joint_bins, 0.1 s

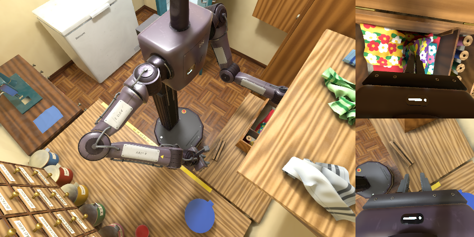R joints 88 86 -119 122 -30 -4 48, 418 -257 981, 37 41 -83, 89 -42 18, 29. L joints 31 -4 4 69 -8 -83 7, 660 179 954, 27 -10 -96, 0 -99 11, 3. Torso joints 861. Base. Camera 432 -456 1879, -29 30 -91, 78 63 -4

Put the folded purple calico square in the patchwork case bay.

128 128 128 128 128 128 128 67 128 128 133 126 126 129 126 0 128 128 128 128
